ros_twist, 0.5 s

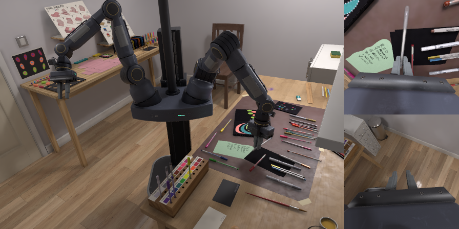R 313 -480 347, 60 2 -80, 3 -100 0, 24. L 360 426 56, 6 -8 -99, 76 65 -1, 7. Base. Camera 1304 171 820, -85 -12 -51, -8 99 -10

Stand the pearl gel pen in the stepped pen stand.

right_twist: {linear: {x: 0.000, y: -0.001, z: 0.000}, angular: {x: 0.00, y: 0.00, z: 0.00}}
right_gripper: {position: 0.024}
left_twist: {linear: {x: 0.005, y: -0.040, z: -0.037}, angular: {x: 0.00, y: -0.01, z: 0.55}}
left_gripper: {position: 0.000}
cmd_vel: {linear: {x: 0.000, y: 0.000}, angular: {z: 0.000}}
